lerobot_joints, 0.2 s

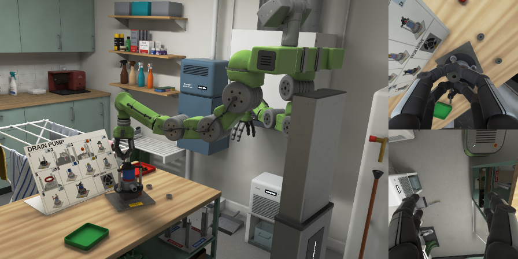R joints 27 -14 90 35 122 145 5, 465 -394 210, 0 0 -100, 0 100 0, 126, tips 18 -74 147, 18 74 147, -18 74 147, -18 -74 147. L joints 10 38 29 40 128 137 163, 649 294 194, 0 0 -100, -71 -70 0, 0, tips 20 4 146, 18 -3 145, -18 -2 145, -18 4 146. Torso joints 847. Base. Camera -624 1213 759, 65 -71 -26, -73 -68 5
{"right_j1.pos": 27.2, "right_j2.pos": -13.7, "right_j3.pos": 89.8, "right_j4.pos": 35.3, "right_j5.pos": 122.3, "right_j6.pos": 145.0, "right_j7.pos": 5.1, "right_grip.pos": 100, "right_thumb_x.pos": 18.4, "right_thumb_y.pos": -73.8, "right_thumb_z.pos": 146.7, "right_index_x.pos": 18.4, "right_index_y.pos": 73.6, "right_index_z.pos": 146.7, "right_middle_x.pos": -18.4, "right_middle_y.pos": 73.6, "right_middle_z.pos": 146.7, "right_ring_x.pos": -18.4, "right_ring_y.pos": -73.6, "right_ring_z.pos": 146.7, "left_j1.pos": 9.6, "left_j2.pos": 38.0, "left_j3.pos": 29.2, "left_j4.pos": 40.4, "left_j5.pos": 127.8, "left_j6.pos": 137.3, "left_j7.pos": 162.9, "left_grip.pos": 0, "left_thumb_x.pos": 20.0, "left_thumb_y.pos": 3.6, "left_thumb_z.pos": 146.2, "left_index_x.pos": 18.4, "left_index_y.pos": -3.0, "left_index_z.pos": 145.3, "left_middle_x.pos": -18.4, "left_middle_y.pos": -2.1, "left_middle_z.pos": 144.5, "left_ring_x.pos": -18.4, "left_ring_y.pos": 3.7, "left_ring_z.pos": 145.7, "t1.pos": 847.5, "forward.pos": 0.0, "left.pos": 0.0, "turn_left.pos": 0.0}

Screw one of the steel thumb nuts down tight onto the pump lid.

{"right_j1.pos": 27.2, "right_j2.pos": -13.6, "right_j3.pos": 89.7, "right_j4.pos": 35.3, "right_j5.pos": 122.3, "right_j6.pos": 145.0, "right_j7.pos": 5.1, "right_grip.pos": 100, "right_thumb_x.pos": 18.4, "right_thumb_y.pos": -73.8, "right_thumb_z.pos": 146.7, "right_index_x.pos": 18.4, "right_index_y.pos": 73.6, "right_index_z.pos": 146.7, "right_middle_x.pos": -18.4, "right_middle_y.pos": 73.6, "right_middle_z.pos": 146.7, "right_ring_x.pos": -18.4, "right_ring_y.pos": -73.6, "right_ring_z.pos": 146.7, "left_j1.pos": 9.6, "left_j2.pos": 38.0, "left_j3.pos": 27.8, "left_j4.pos": 41.0, "left_j5.pos": 129.0, "left_j6.pos": 135.8, "left_j7.pos": 164.0, "left_grip.pos": 0, "left_thumb_x.pos": 18.8, "left_thumb_y.pos": -6.5, "left_thumb_z.pos": 141.0, "left_index_x.pos": 18.4, "left_index_y.pos": 11.8, "left_index_z.pos": 137.4, "left_middle_x.pos": -18.4, "left_middle_y.pos": 10.8, "left_middle_z.pos": 138.1, "left_ring_x.pos": -18.4, "left_ring_y.pos": -10.9, "left_ring_z.pos": 138.1, "t1.pos": 847.5, "forward.pos": 0.0, "left.pos": -0.2, "turn_left.pos": 0.0}
